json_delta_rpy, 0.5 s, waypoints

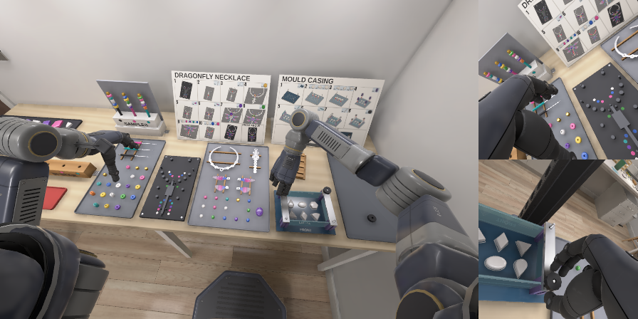R 443 -120 85, 0 1 -100, -94 34 0, 29, tips 15 25 124, 24 69 125, 6 69 125, -9 40 66, -21 39 60. L 404 370 229, 0 0 -100, -100 0 0, 96, tips 15 12 123, 21 -106 124, 4 -106 125, -13 -107 122, -28 -104 102. Base. Camera 108 9 665, 60 5 -80, 9 -100 0

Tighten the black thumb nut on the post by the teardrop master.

{"right": {"position": {"x": 0.0, "y": -1.3, "z": -1.5}, "rotation": {"roll": -0.2, "pitch": -0.1, "yaw": 0.5}, "grip": 0.23, "thumb": {"thumb_x": 0.0, "thumb_y": 4.0, "thumb_z": 0.0}, "index": {"index_x": 0.0, "index_y": -4.0, "index_z": 0.0}, "middle": {"middle_x": 0.0, "middle_y": -5.0, "middle_z": 0.0}, "little": {"little_x": 0.2, "little_y": 0.0, "little_z": 0.1}}, "left": {"position": {"x": -0.4, "y": -0.7, "z": 0.6}}}
